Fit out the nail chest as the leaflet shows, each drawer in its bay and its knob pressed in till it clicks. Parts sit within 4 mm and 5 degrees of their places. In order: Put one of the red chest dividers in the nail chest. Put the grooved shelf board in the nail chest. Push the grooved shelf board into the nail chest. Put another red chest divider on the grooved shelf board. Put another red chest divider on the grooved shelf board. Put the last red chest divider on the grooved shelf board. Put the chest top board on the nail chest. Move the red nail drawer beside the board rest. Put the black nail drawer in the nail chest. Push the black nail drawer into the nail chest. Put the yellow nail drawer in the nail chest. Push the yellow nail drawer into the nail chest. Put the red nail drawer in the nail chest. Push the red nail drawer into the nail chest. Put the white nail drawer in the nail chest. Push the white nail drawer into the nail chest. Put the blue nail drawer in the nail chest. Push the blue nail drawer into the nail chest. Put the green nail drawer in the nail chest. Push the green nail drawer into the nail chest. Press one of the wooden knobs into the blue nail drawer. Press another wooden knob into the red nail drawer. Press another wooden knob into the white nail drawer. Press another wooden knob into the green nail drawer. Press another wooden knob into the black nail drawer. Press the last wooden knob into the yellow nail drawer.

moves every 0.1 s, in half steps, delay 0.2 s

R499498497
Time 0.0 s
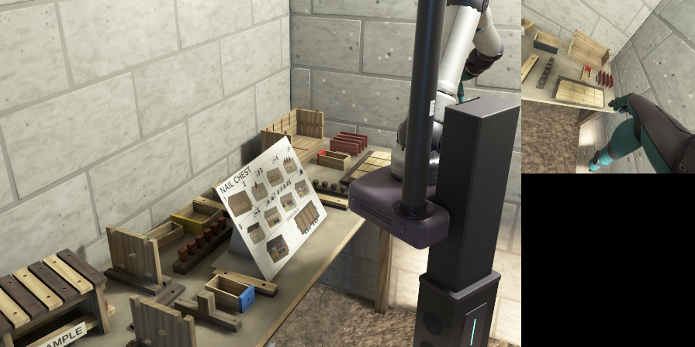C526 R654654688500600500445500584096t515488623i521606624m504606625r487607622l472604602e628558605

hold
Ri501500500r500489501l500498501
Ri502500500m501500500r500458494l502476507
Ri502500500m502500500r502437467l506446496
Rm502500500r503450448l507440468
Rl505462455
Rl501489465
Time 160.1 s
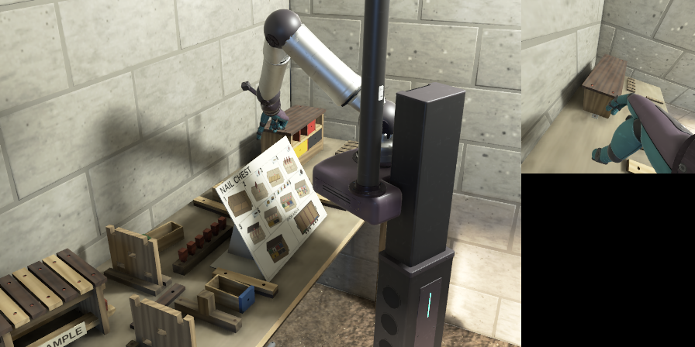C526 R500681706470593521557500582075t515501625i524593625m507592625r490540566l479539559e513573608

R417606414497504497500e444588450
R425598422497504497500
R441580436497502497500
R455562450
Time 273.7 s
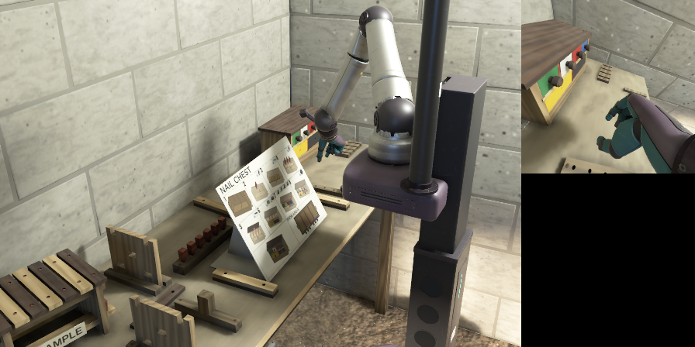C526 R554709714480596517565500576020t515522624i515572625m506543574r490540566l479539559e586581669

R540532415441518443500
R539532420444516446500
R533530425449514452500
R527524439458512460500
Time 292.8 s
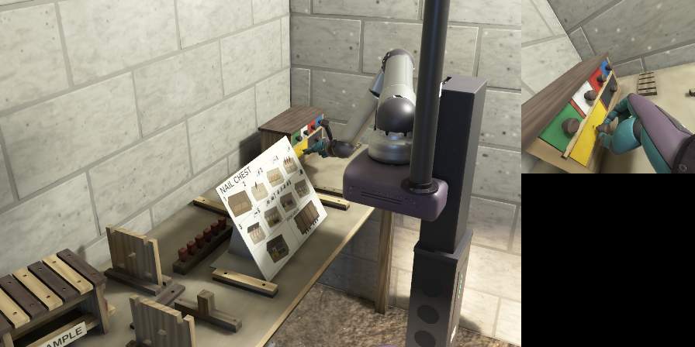C526 R542715747425550544551500586008t515529624i516560625m506545563r490543556l478542551e608616682

R491502508500500500500
hold
Rt504517495
hold
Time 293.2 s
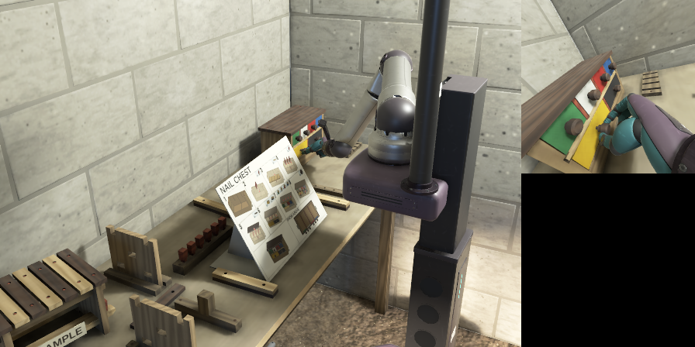C526 R540715749425550544550499587008t514529624i516560625m506545563r490543556l478542551e606617682

hold
R500498497
hold
R499498499
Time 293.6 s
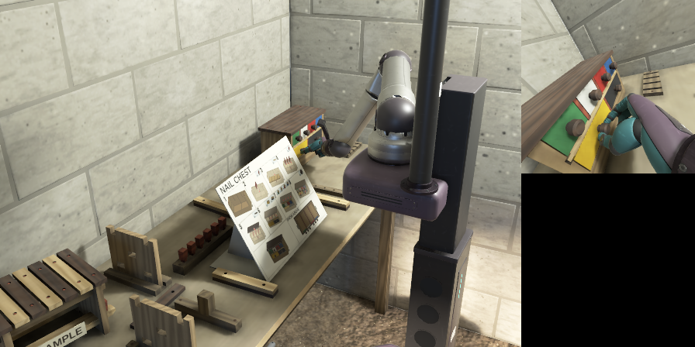C526 R539715749425550544550499587008t516529624i516560625m506545563r490543556l478542551e605617682

R497498500
R494498500
R493496501
hold
hold
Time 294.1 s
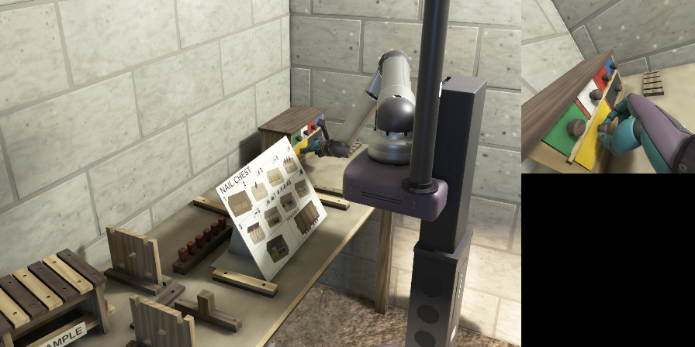C526 R539716749425550544550499587008t516529624i516560625m506545563r490543556l478542551e605617682

hold
Rt502513496i502487496
R497498500t501504499i501496499
Rt500499500i500501500
Rt500497500i499503500
Rt500495500i499505500
R500498497t500492500i499511499m500498503r500500503l500499504
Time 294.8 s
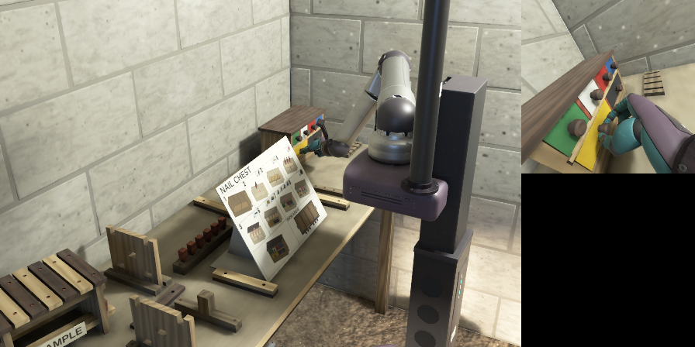C526 R539716750425550544550499587010t515528624i516561626m506545563r490543556l478542551e605617683

Rt500496500i500508500m500499503r500499503l500499503
Rt500499500m500499507r500498507l501498505
R504498496m500500506r500499504l500500503
R520496486m500500506r500500504l500500503
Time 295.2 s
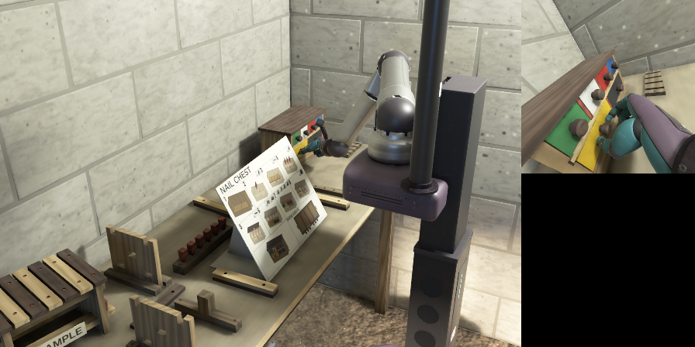C526 R538716750425550544550499587021t515521624i515571625m506544565r490542558l478541553e604617683

R540494475t500494500i500505500m500499503r500500502l500500503e534492492
R562480461497500494500t500492500i500507500m500500502r500500502l500500502e550462482
R579462452493500487500m500500502r500500502l501500501
R589442445489500480500r500500502l501500501
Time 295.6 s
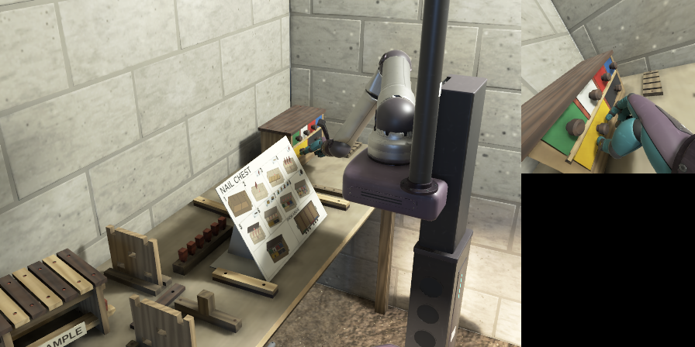C526 R540715748425550544550499587022t515521624i515573626m506543572r490541563l478540557e606617682

R596430441486500474500
R592428443486500474500r500499501l500499501
R584434448486500477500
R568446458487500482500
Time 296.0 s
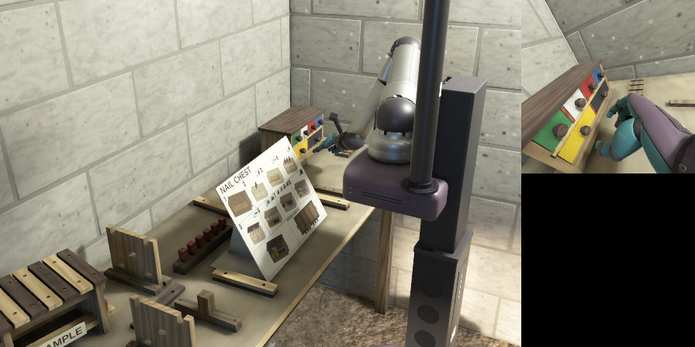C526 R554708740430559541550499587031t515514624i515579626m506543574r490541566l479540559e613603677

R551458466492500486500
R533474479494500491500
hold
hold
